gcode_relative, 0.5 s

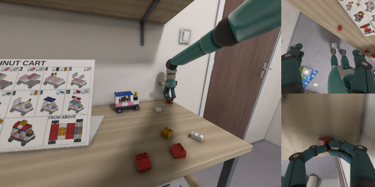R 459 -644 20, -1 0 -100, 83 -56 -1, 3, tips 0 -11 129, 12 9 130, -12 9 130. L 456 220 342, 0 0 -100, 0 -100 0, 126, tips 0 75 145, 12 -74 147, -12 -74 147. Base. Head -46 15. Camera 170 -67 237, 67 -69 -27, -72 -70 0

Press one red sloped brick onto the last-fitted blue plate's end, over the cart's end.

T1 G91 G1 X0.0 Y0.0 Z17.9 A0.0 B0.0 C0.0 S0.0
